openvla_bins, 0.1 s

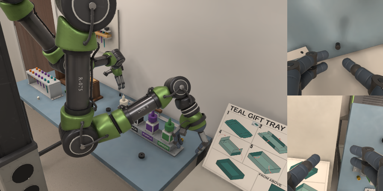R 163 186 883, -3 86 50, -87 -27 41, 51, tips 0 -35 146, 12 33 146, -12 34 146. L -150 -62 1538, 13 82 55, -40 -47 79, 24, tips 0 21 145, 12 -19 146, -12 -20 146. Base. Camera 804, 3 -86 -50

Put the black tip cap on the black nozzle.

128 128 128 128 128 128 104 128 128 128 128 128 128 128 128 128 128 132 131 128 128 128 48 128 128 128 128 128 128 128 128 128 128 128 128
